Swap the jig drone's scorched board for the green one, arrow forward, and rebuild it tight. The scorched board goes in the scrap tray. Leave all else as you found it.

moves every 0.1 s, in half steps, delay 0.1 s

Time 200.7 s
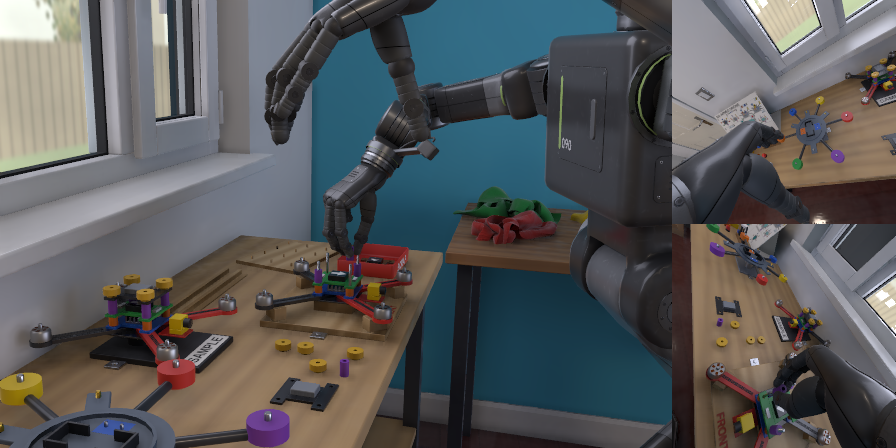C513 R510576529500600499414500449003t515537624i524555625m507556625r490542556l478542551e548525620 L507514397501600500600499509096t515512623i521394624m504394625r487393622l472396602e591505367

hold
R502500499
R502504499
R503510501
R501512502
R501512502
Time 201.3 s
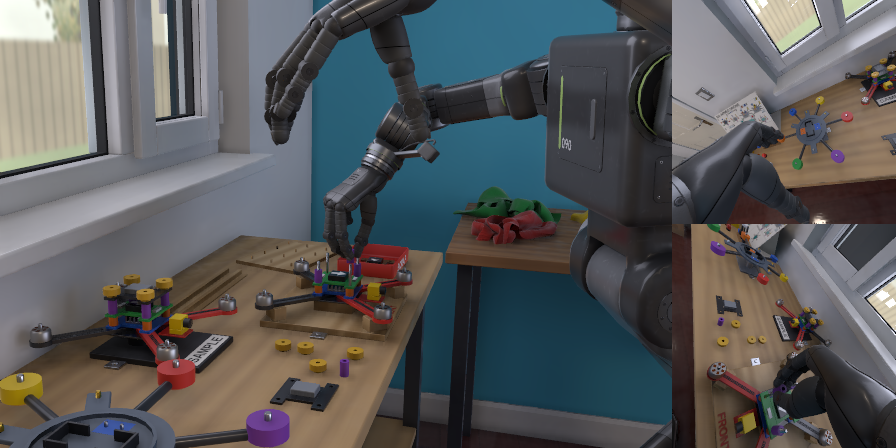C513 R510578529500600499414500449003t515537624i524555625m507556625r490542556l478542551e548525620 L507514397501600500600499509096t515512623i521394624m504394625r487393622l472396602e591505367

R501508502
hold
hold
hold
R500504500
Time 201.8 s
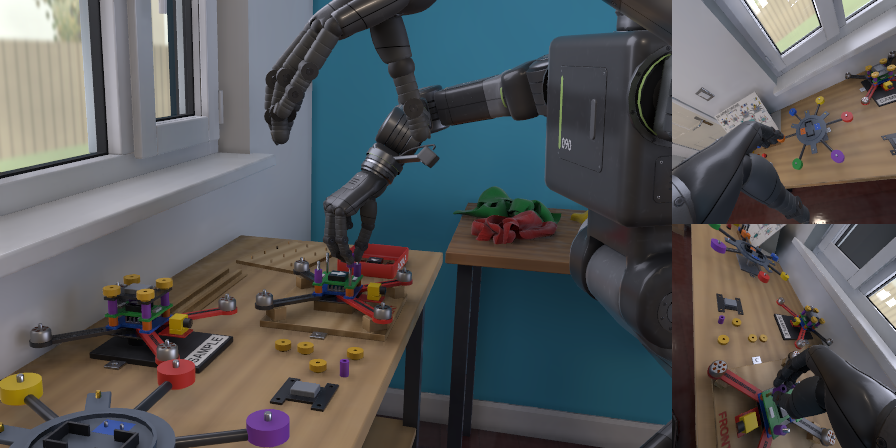C513 R510579529500600499414500449003t515537624i524555625m507556625r490542556l478542551e548526620 L507514397501600500600499509096t515512623i521394624m504394625r487393622l472396602e591505367

R501512502
R501520502e498502497
R501524502
R501524502
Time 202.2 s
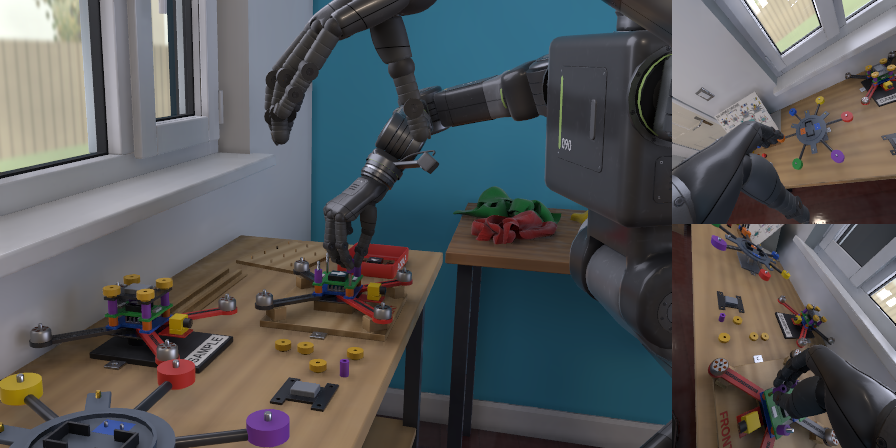C513 R510583529500600500414500449003t515537624i524555625m507556625r490542556l478542551e548527619 L507514397501600500600499509096t515512623i521394624m504394625r487393622l472396602e591505367

R503524501
R501520502
R501514502
hold
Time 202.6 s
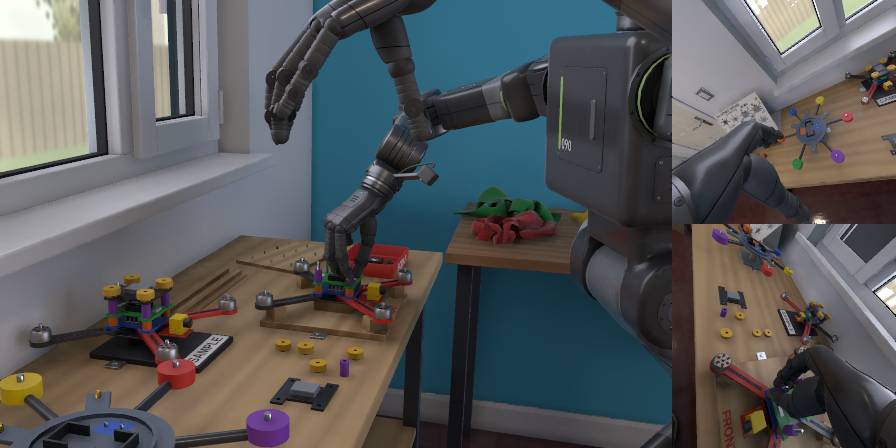C513 R510587529500600499414500449003t515537624i524555625m507556625r490542556l478542551e549529619 L507514397501600500600499509096t515512623i521394624m504394625r487393622l472396602e591505367

R500500500
hold
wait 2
Rt501507498i499497499m500496498
R501498502500498500500t500501500i500500501m500499500
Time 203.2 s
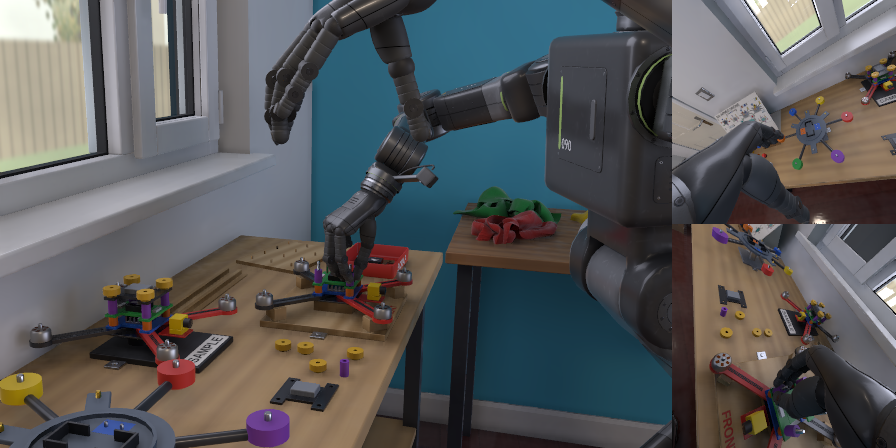C513 R510587529500600499414500449003t516537624i524555625m507556625r490542556l478542551e549529619 L507514397501600500600499509096t515512623i521394624m504394625r487393622l472396602e591505367

Rt500499500i500501500m500501500
R501496502500502500500t500499500i500501500m500502500
R501482502t500498499i500502499m500502499
R500462500t500498500i500503500m500503500
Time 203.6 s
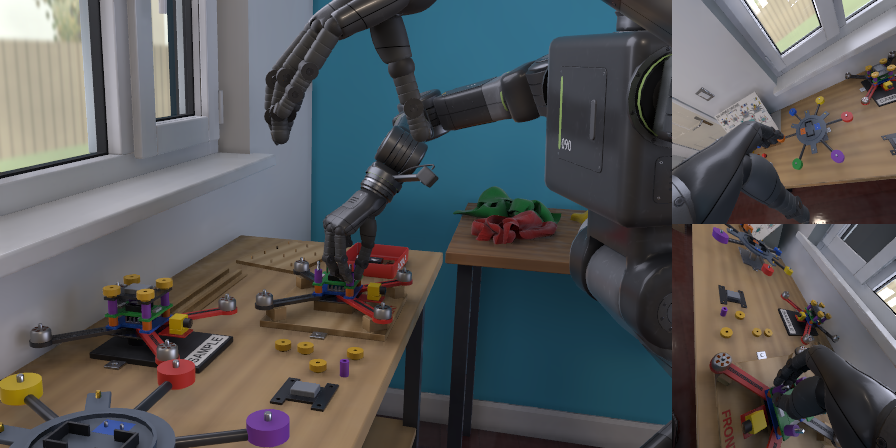C513 R510586529500600499414500449008t516535625i524557625m507558625r490542556l478542551e549529619 L507514397501600500600499509096t515512623i521394624m504394625r487393622l472396602e591505367

R500444500501498502500t500492500i500509500m500508500r500500503l501498502
R501440493500494500500t500492500i500509500m500508500r500499504l501497503
R500454472502486499500r501497504l500498505
R498474444500478500500r500499505
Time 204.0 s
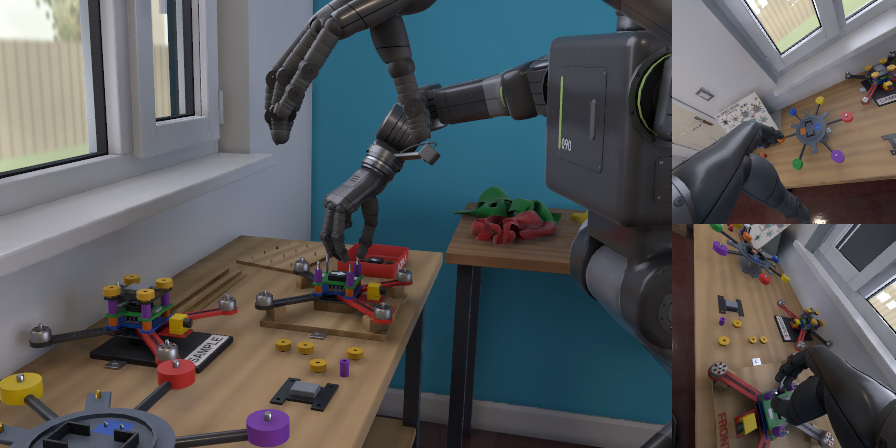C513 R510576527500600500416500446024t515527624i524566625m507567625r490541560l478539554e546525618 L507514397500600500600499509096t515512623i521394624m504394625r487393622l472396602e591505367

R495496411500466500500r500500504l501500503e439502438
R494510384500458500500r500501503l501500502
R493518370500454500500r500500502l501500502
R495524369500454500500r500500502l500500502
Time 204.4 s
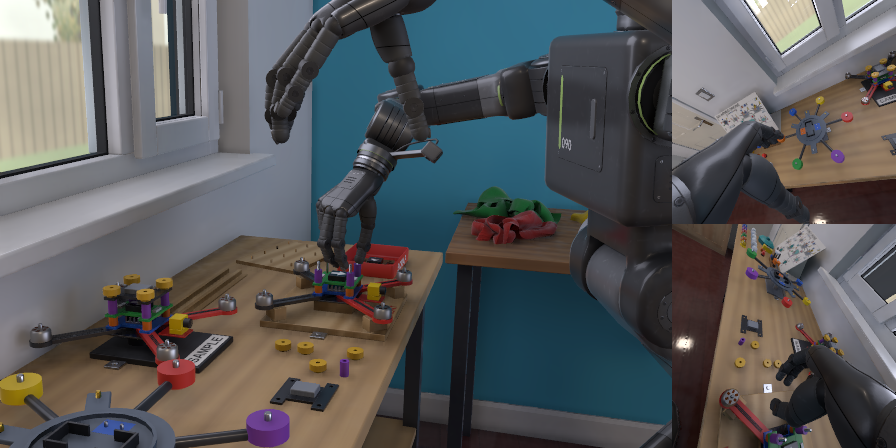C513 R509577506500600500433501426026t515526624i524567625m507567625r490541564l479539558e533527603 L507514397501600500600499509096t515512623i521394624m504394625r487393622l472396602e591505367

R496526371498454501500
R496530378498456501500e454510395
R497540398498460501500
R497550426498466501500
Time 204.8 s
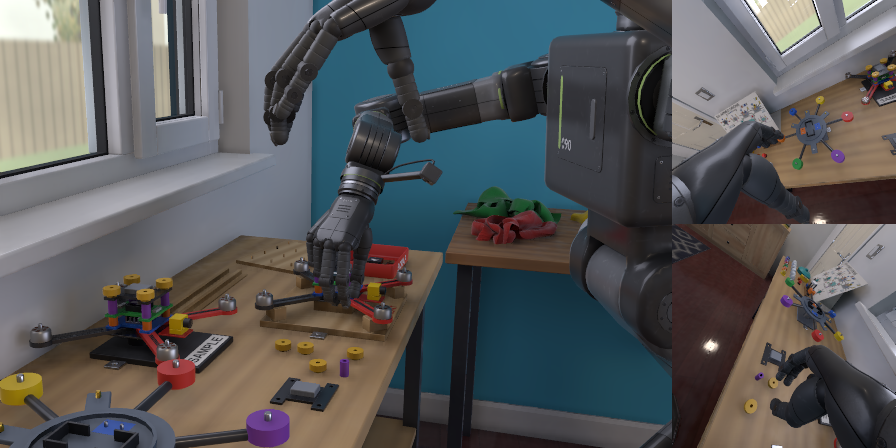C513 R508583482500600501458501409026t515526624i524567625m507567625r490541566l478539559e524529582 L507514396501600500600499509096t515512623i521394624m504394625r487393622l472396602e591505367

R500558456498472501500
R500554479498478501500
R500540496498486501500
R500524500498492501500
